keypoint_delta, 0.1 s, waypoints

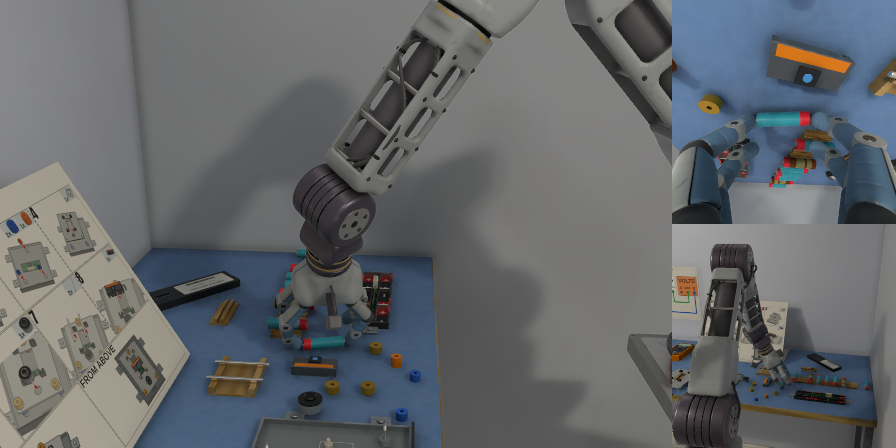R -22 466 911, -8 88 46, -99 0 -16, 62, tips 19 -39 146, 18 39 147, -18 38 146, -18 -38 147. Base. Camera 492, 0 32 95, 100 0 0

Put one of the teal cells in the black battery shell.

R499499500482500496522500503t500512498i500483497m500483497r500517497 B500500500
